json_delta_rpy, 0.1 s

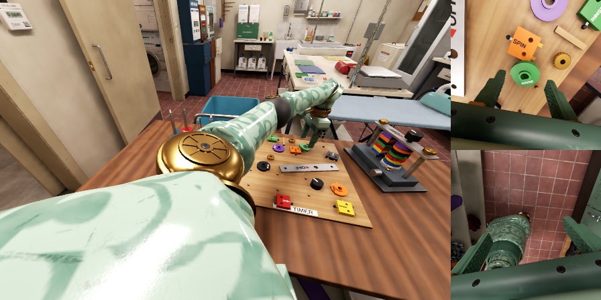R 444 -281 175, 0 0 -100, 0 -100 0, 110. L 515 633 59, -5 2 -100, 6 100 2, 62. Base. Head 83 38. Camera 97 85 475, 9 78 -62, 99 -12 0

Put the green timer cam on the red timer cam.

{"left": {"position": {"x": -0.4, "y": -0.1, "z": -5.9}}}
